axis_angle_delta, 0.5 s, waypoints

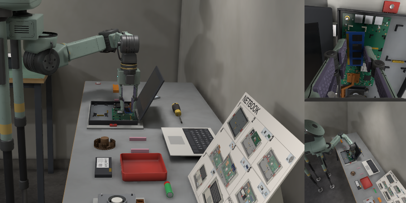R 573 -127 65, 0 0 -100, -100 -9 0, 29. Base. Camera 486 -1881 592, 10 96 -28, 99 -9 4

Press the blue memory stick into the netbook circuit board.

position: 0.0 -0.2 -1.0; rotation: 0.00 0.01 -1.00 4.7; gripper: 2.3
base: 0.0 0.0 0.0
